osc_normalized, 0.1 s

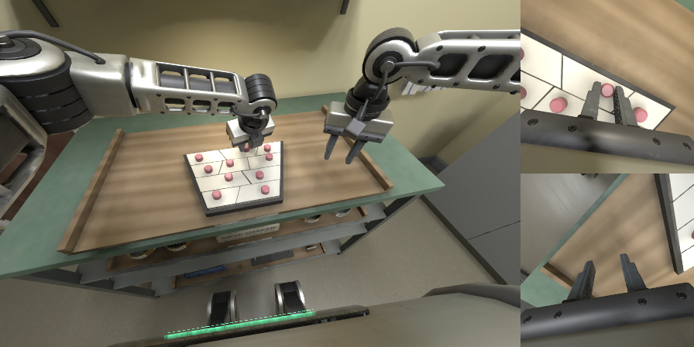R 386 -234 915, 0 0 -100, 41 91 0, 40. L 509 -15 862, 39 14 -91, 33 -94 0, 21. Base. Head -7 51. Camera 114 -9 1215, 63 -8 -78, -12 -99 0

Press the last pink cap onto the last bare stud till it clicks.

[0.000, 0.000, 0.000, 0.000, 0.000, 0.000, 0.28, -0.006, 0.000, 0.025, 0.000, 0.000, 0.000, 0.77, 0.000, 0.000, 0.000, 0.000, 0.000]
